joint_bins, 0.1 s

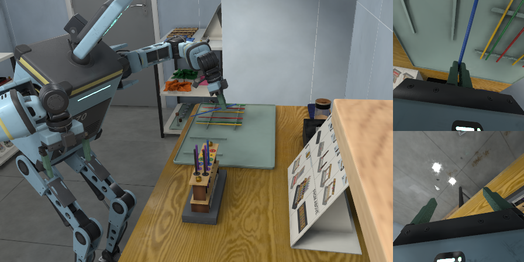R joints 140 74 -86 129 -73 103 -108, 379 -329 233, 0 0 -100, 25 97 0, 110. L joints 135 78 -101 116 79 -77 56, 503 417 149, 33 5 -94, -27 96 -4, 6. Torso joints 323. Base. Camera 1217 -954 804, -48 76 -45, 86 51 -5

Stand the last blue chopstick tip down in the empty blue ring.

128 128 128 128 128 128 128 255 131 119 128 134 122 128 142 0 128 128 128 128
